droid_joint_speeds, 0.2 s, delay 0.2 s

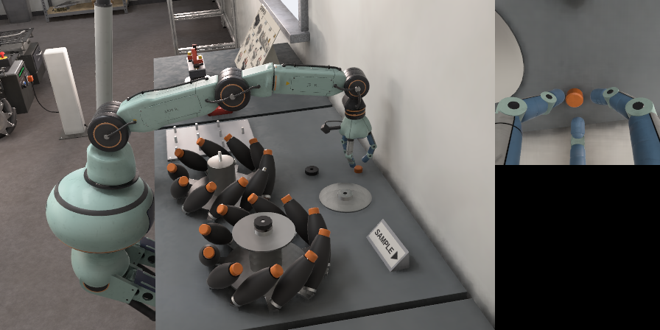R joints 4 60 27 1 80 -59, 684 -44 43, 4 0 -100, 57 82 3, 37, tips 0 -26 147, 23 13 147, -22 13 146. Torso joints 170. Base. Camera 290 -1462 895, 4 86 -51, 99 -8 -7

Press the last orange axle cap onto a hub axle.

[0.00, 0.07, -0.01, 0.00, -0.05, 0.00, 0.74, 0.000, 0.000, 0.000, 0.000, 0.000, 0.000, 0.000, 0.000, 0.000, 0.000, 0.000, 0.000, 0.00]
